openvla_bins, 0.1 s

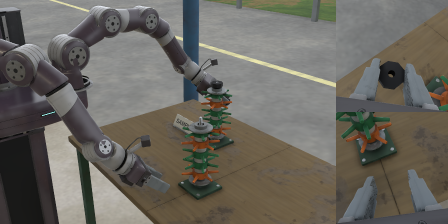R -22 201 1143, 71 48 52, 37 37 -85, 50. L 231 -52 1611, 78 62 8, -24 41 -88, 38. Base. Camera 731, -2 -91 -40

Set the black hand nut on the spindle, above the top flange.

128 128 128 128 128 128 136 119 113 120 128 133 130 76 128 128 128
